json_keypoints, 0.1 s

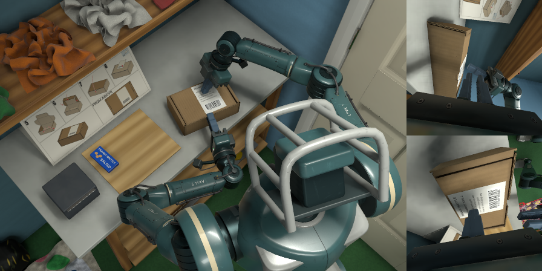R 585 -33 95, -2 34 -94, -100 -8 -1, 0. L 472 -3 102, 99 -11 0, 0 1 100, 12. Base. Camera -180 341 1360, 42 -21 -88, -39 -92 3
{"right": {"points": [587.0, -74.3, 207.6, 594.6, -32.6, 95.0, 574.6, -34.1, 94.8]}, "left": {"points": [353.1, 9.7, 101.7, 472.4, -3.0, 117.9, 472.4, -3.2, 85.8]}, "base": [0.0, 0.0, 0.000]}

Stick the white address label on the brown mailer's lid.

{"right": {"points": [570.4, -75.4, 198.6, 577.6, -33.5, 85.9, 557.7, -35.1, 85.9]}, "left": {"points": [352.7, 55.2, 123.7, 472.1, 43.6, 159.9, 472.1, 43.2, 87.8]}, "base": [-0.2, 0.0, 0.000]}
